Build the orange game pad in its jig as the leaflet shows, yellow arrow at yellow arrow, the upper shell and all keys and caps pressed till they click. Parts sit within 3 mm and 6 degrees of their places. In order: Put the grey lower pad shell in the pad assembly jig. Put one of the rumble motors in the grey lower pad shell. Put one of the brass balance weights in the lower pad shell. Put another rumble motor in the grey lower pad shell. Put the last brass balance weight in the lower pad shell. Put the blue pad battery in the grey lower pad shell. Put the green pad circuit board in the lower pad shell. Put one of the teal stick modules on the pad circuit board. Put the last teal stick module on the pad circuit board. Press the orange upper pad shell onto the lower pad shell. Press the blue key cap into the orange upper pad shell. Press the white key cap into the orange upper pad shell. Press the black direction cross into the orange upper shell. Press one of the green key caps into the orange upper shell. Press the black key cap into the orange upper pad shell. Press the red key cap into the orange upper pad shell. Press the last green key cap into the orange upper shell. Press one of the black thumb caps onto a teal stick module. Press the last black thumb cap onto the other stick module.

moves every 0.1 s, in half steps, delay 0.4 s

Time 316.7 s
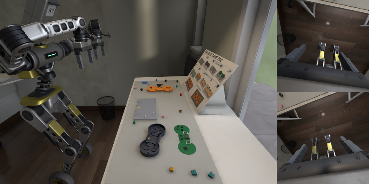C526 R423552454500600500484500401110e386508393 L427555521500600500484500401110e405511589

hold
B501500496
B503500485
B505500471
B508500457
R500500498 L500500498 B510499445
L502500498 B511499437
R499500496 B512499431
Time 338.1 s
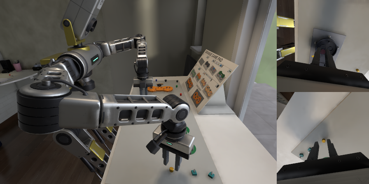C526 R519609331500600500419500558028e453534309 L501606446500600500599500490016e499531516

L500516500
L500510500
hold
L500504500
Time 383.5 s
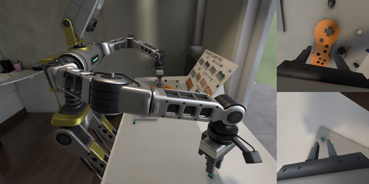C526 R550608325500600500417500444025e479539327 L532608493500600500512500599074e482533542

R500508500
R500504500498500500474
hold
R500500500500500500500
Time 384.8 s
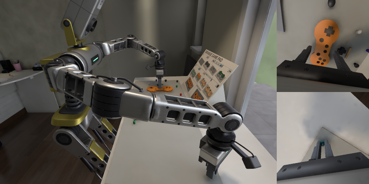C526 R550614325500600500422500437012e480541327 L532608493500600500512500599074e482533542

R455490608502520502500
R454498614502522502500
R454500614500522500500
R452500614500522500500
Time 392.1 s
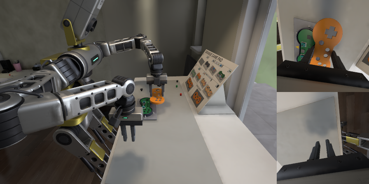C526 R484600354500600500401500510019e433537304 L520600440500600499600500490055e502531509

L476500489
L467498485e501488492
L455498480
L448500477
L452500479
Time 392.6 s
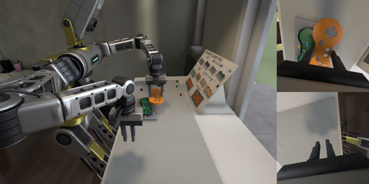C526 R484600354500600500401500510019e433537304 L518600439500600500600500490055e502531509

L461500481
L474504488
L485510492
L493520497
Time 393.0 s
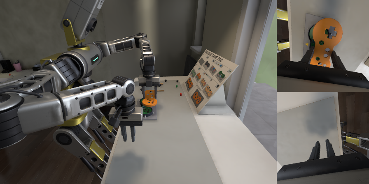C526 R484600354500600500401500510019e433537304 L510600435500600500600500490055e502529506

L498528500
L500530500
L500528500
L500522500
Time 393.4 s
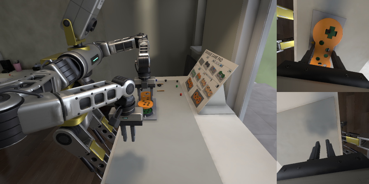C526 R484600354500600500401500510019e433537304 L503602432500600499600500490055e503529503

L500514500
L500506500
hold
hold
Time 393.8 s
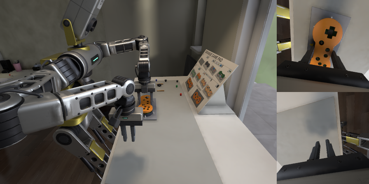C526 R484600354500600500401500510019e433537304 L503608432500600500600500490055e503533502

L500506500
L500512500
L500518500
L500526500
L500530500
L500532500
hold
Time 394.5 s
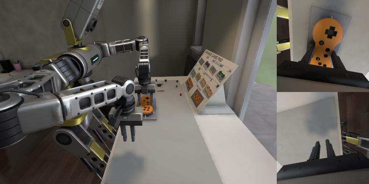C526 R484600354500600500401500510019e433537304 L503609432500600500600500490055e504533502

hold
L500524502
L500516502
L500508500
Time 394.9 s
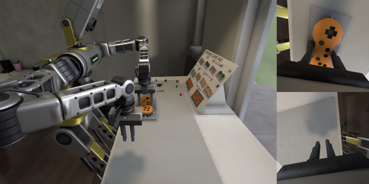C526 R484600354501600500401501510019e433537304 L503609432500600500600500490055e504534502

L500502500
hold
L500500500
hold
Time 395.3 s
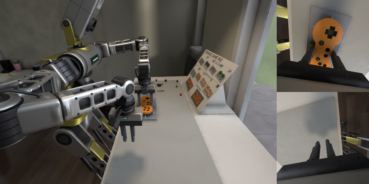C526 R484601354500600500401500510019e433537304 L503609432500600500600500490055e504534502

hold
L500500500500500500511
hold
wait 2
L500496500
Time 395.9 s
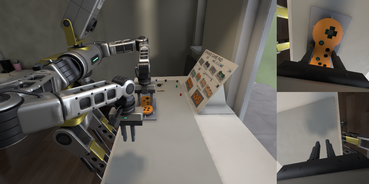C526 R484600354500600500401500510019e433537304 L503609432500600500600500490055e504534502

L500486500
L500472502
L501460506
L505462521
L510478541
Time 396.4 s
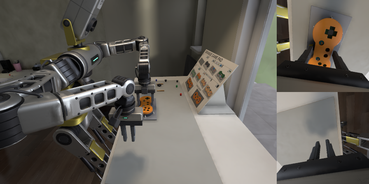C526 R484600354500600500401500510019e433537304 L503609432500600500600500490066e504534502

L518492566500500500460e481488563
L525498591500500502460
L530500607502500502473
L531500615502500500500
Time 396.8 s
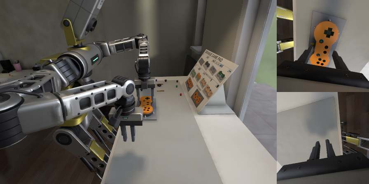C526 R484600354500600500401500510019e433537304 L504601434500600499600500490066e503530505

L531500617
L531500619
L531502619e434504576
L531502617e437504564
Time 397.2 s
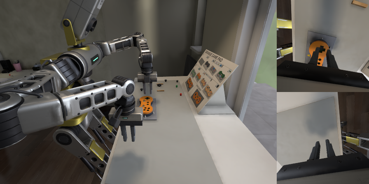C526 R484600354500600500401500510019e433537304 L509600453500600500600500490024e496529522

L531500617e437510556
L531500619e440512547
L531500617e445508538
L531500617
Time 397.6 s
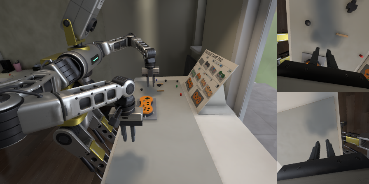C526 R484600354500600500401500510019e433537304 L515600479500600500600500490024e482530542

L531500617
L531500615
L527504601
L522510584
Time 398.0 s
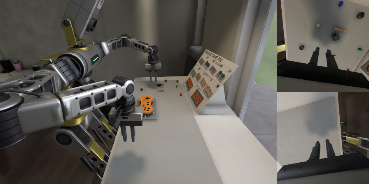C526 R484600354500600500401500510019e433537304 L522600505500600499600500490024e469532553

L517518558
L509528533
L504530516
L503524504
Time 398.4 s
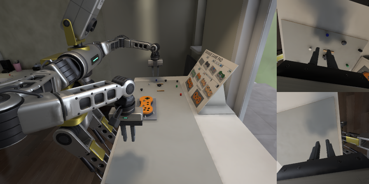C526 R484600354500600500401500510019e433537304 L528601530500600499600500490024e462535556

L500514500
hold
hold
hold
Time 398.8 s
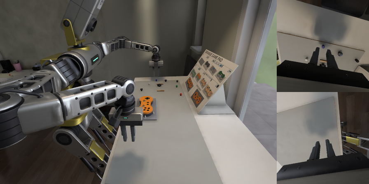C526 R484600354500600500401500510019e433537304 L531606539500600500600500490024e462536556

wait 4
L502506498
L502512498
L502520498
L500524500
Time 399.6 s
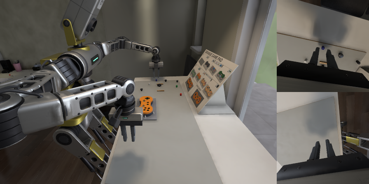C526 R484600354500600500401500510019e433537304 L531608539500600500600500490024e462537556

L500522500
L500514500
L500506500
L500502500500500500476
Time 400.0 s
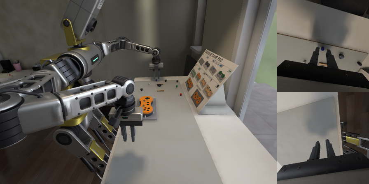C526 R484600354500600500401500510019e433537304 L531611539500600500600500490024e463537556

hold
hold
hold
L500498500
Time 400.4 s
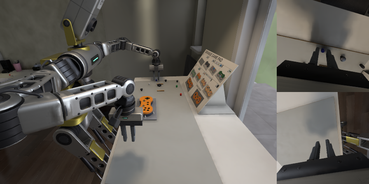C526 R484600354500600500401500510019e433537304 L531613539500600500600500490024e464538556

L500488500e500488498
L500474498
L498450486
L492434471
L486436447
L481450422
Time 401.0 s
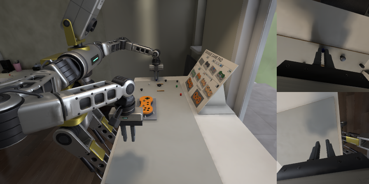C526 R484600354500600500401500510019e433537304 L531613539500600500600500490010e464537556

L475474400
L474490389
L471498383
L469500381e544482471
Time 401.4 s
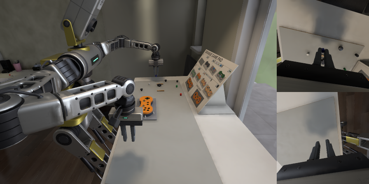C526 R484600354500600500401500510019e433537304 L529600532500600500600500490010e462534556

L469502381
L471500381
L471500381
L471500383
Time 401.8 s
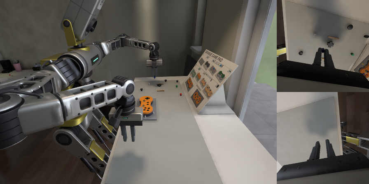C526 R484600354500600500401500510019e433537304 L524596508500600501600500490010e468532553

L471500383e564486426
L471500381e562482414
L471500381
L469500383
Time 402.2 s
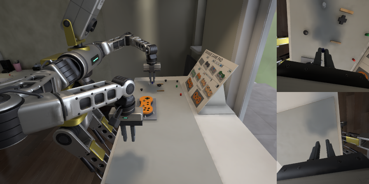C526 R484600354500600500401500510019e433537304 L517596482500600501600500490010e481529543

L469500383
L471500383
L473500387
L475500397
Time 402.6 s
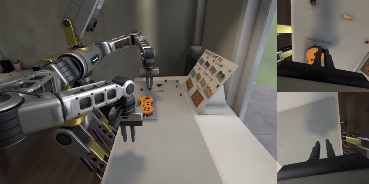C526 R484601354500600500401500510019e433537304 L511596456500600501600500490010e495526524

L478502416e507498420
L485504440
L493510467
L496516486
